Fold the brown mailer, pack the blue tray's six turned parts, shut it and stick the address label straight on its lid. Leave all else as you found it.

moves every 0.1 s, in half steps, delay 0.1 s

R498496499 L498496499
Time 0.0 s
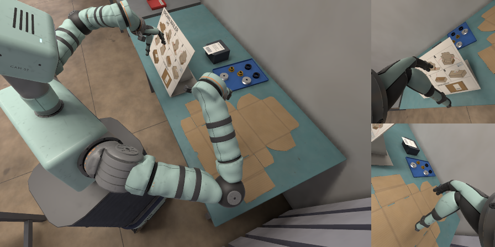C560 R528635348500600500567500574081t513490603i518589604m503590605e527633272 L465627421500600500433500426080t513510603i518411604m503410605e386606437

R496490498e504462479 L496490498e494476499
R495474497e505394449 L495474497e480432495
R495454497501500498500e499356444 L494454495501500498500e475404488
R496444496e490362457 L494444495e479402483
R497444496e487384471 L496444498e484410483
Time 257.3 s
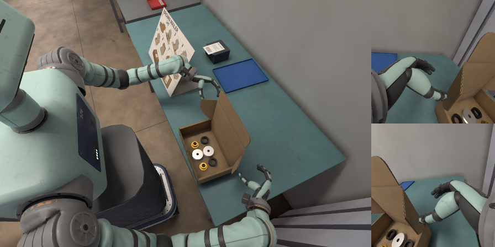C560 R553656291471550582594502533061t513503605i518575606m503576605e477661233 L525656375527550418405498468060t513497605i518425605m503424605e419654401

R495498503i500499500m500497500 L499496496t500499500i500503500m500503500
R484498523t500503500i500496500m500495500 L501496473496500499500t500496500i500506500m500505500
R471496542e484512529 L505498450491500496500m500505500e506520467
R469496550i500496500m500495500e482512530 L507498442489498495500i500506500m500505500e508524459
R471496550t500503500i500496500m500495500e488508515 L506498444488498497500t500497500i500505500m500505500e510520461
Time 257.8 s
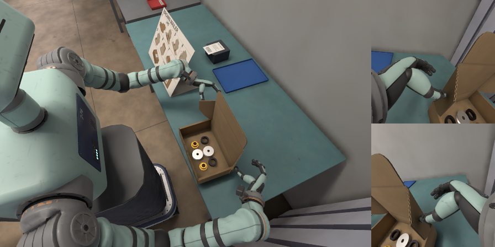C560 R549656299471550582594502533054t512505605i518572606m503571606e474663238 L526655366529545415406498467051t512493605i518430605m504430605e420658396

R471496550i500496500m500495500e491504504 L506498444488500497500t501497500i500505500m500505500
R471496548t501503500i500496500m500495500e492504508 L509498442489500495500t501496500i500505500m500505500
R471494548t501503500i500496500m500495500e494504509 L509490442489500495500t502496500i500505500m500505500
R472494546t502503500i500495500m500495500e498502501 L508482446491500496500t502501500i500505500m500505500
R482494529t502498500i500495500m500494500e502500499 L505478466491500496500i500505500m500505500
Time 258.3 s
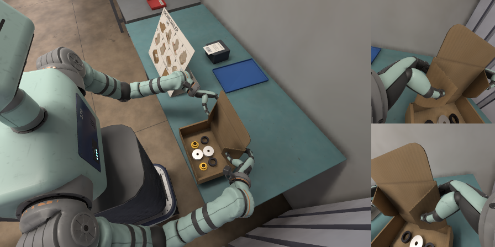C560 R541655313471550582594502533044t511508605i518566606m503564606e472664239 L528654351530535411405499468040t511490604i518438605m504437605e423662386

R496494509i500494500m500494500 L502478490488498497500i499500500m500505500
R501492502i500494500m500497500 L502482500488498497500i500499500m500505500
R502494500i500494500m500500499 L501486502489500495500t502499500i500501500m500501500
R502496500i500494500 L501492502489500495500t502487499i500508498m500503498
R502496500t501507500i500496499m500497499 L502498500489500495500t503475496i500515496m500506497
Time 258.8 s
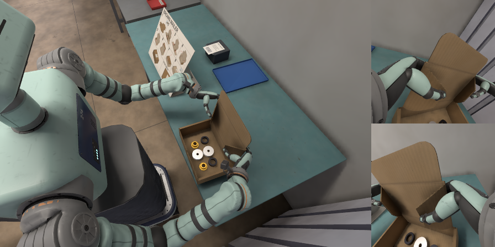C560 R542654314471550582594502533042t511505605i518559606m503560605e473664239 L530650350531525408405498467039t511492604i518440605m504441606e424662385

Rt502520498i500489496m500493498 L502498500489498495500t502477497i500513497
R502498500t503531495i499484494m500489497 L500500502490498498500t501481496i500514497m500509498
Rt503530494i499484494m500491497 L500498502494500499500t500487497i499514496m500508499
R502498500t502524493i499481494m500489498 L501498502t500489497i499514496m500508499
Ri500482494m500490499 Lt501489497i499512496m500507499
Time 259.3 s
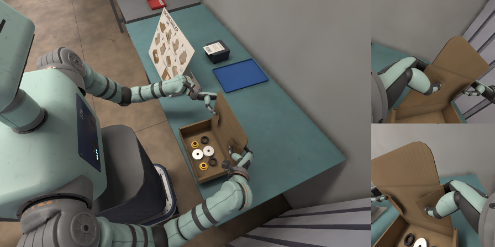C560 R543655315471550582594502533004t514530602i516546603m503548602e474663239 L531650350532517407406498467005t513472602i517455603m503453603e423663383

R500498498t500512496i500482493m501490499 L500498502t501486496i500512496m500506499
Rt500511496i501483493 Lt501483494i500513495m500507499
Rt501515494i502483492m501493497 Lt501480492i499513494m501507498
Rt501517493i500485493 Lt502477490i497514494m501508497
Rt501521491i499482492m500490496 Lt501475489m501508497
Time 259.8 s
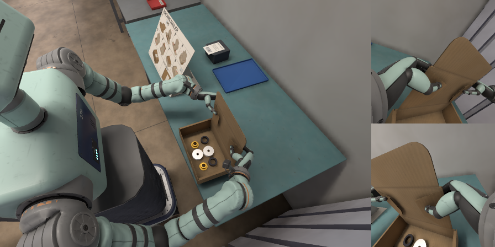C560 R543655314471550582594502533004t513527603i517543603m504544603e474663239 L531650350532518407406498467003t513474603i522458603m504457603e424663383

Rt500516494i499486494m500493497 L500498498t501480493i495511495m500506498
R496498499t500505499i499495498m500497499 L500500498495500503500t500493498i500504498m500502499
R497496497t500499500i499501499m500501500 L503504497491498510500t500501500i505500499m500499499
R499496496t500499500i499502499m500502500 L505506497491498512500t501501500i507499499m500498499
R499494496t500498499i499502499m500502499 L505504497491498512500t500501500i503498500m500498500
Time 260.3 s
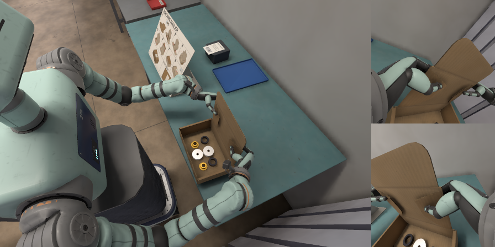C560 R543654314471550582594502533008t514525603i518546604m505546604e474663239 L532651350532514406406490467007t514476604i522457603m504455603e424663383

R500494494t500498499i500502499m500502499 L503504497489498512500t500501500i502497500m500497500
R501490490t500495500i500507500m500507500 L501504496489498512500t499505500i501490501m499491501
R506476477499500498500t499488501i499517500m499516500 L501502496489496518500t499512500i501484502m499481501
R512458460497500497500t500481501i499523500m499522500 L500502498489496526500t499519500i498479502m498475500
R518444445494500499500t500477500i499530498m499523500 L500504500490496532500t500521499i498482501m499482500
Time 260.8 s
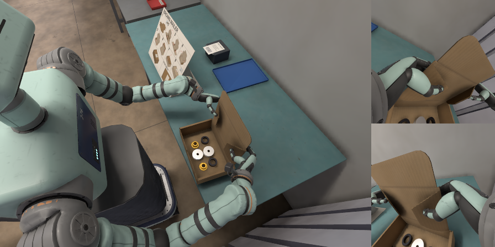C560 R546648307471552581595501533043t513509604i517565604m504565604e477661235 L532653350532510406411469466042t512491604i523439605m503434604e425662384

R523434436492500498500t501480499i500517500m499516501e542466457 L500504500490496532500t500517499i496488501m500491501
R525430436492498498500t500493500i501506501m499508501 L498502500490496532500t500511498i496494500
R525434442492498498500t500503501m500502501 L498502500489496534500t501505499
R515456465495500497500t500507501 L498504501489496534500t502500500i498499500
L498504501490498532500t502497501e520486511
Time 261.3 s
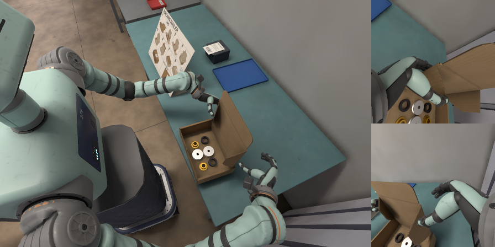C560 R552634293472557577594501533062t513501604i518576605m504576605e487651223 L533655350533510406427439468062t512504603i518430605m503429606e429658389

Rt500503500i500499500 L498504501488498532500t502495501
R498498501 L496506501487496534500t501494501
R498498500 L496506501489496534500t501493501
L496506499490498531500i499502500m500502500
L498504500494498525500t501484501i499510499m500506499
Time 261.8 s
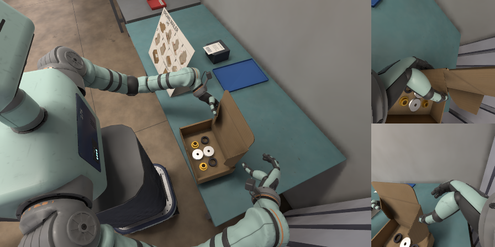C560 R551634293472557577594501533060t513503604i518576605m504576605e487651223 L532657350533509406448419474057t513499604i518430606m504429606e434654393

L496504501495498519500t502474499i499516498m500510498
L494504500494498517500t502474498i500515498m499510498
L496502501494498515500t501481497i500511498m499510499
L496500501498500510500t501494498i500499500m499505499
Lt502499500i500490502m499499500
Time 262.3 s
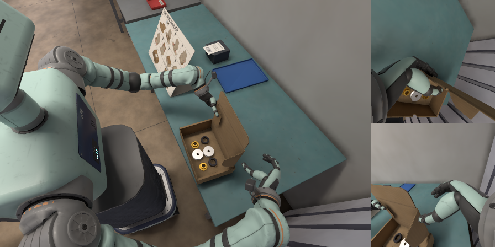C560 R551634293472557577594501533060t513503604i518576605m504576605e487651223 L532658350533510406460411477028t510481604i517447603m505435605e436652394

Lt503502500i500488502m499498500
Lt503503500i500490501m499497500
Lt503504500i500494500m499497500
Lt503504500i500496500
Lt503504501i500497500m499498500
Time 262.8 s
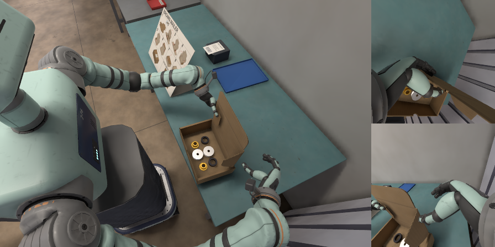C560 R552634293472557577594501533060t513503604i518576605m504576605e487651223 L532658350532510406461411477041t511486604i517433605m505432605e436652395

R496494501 Lt502504501m499498500
hold
Lt502502500i500499500
R498498500 Lt502502500
hold
R510494509500492500500
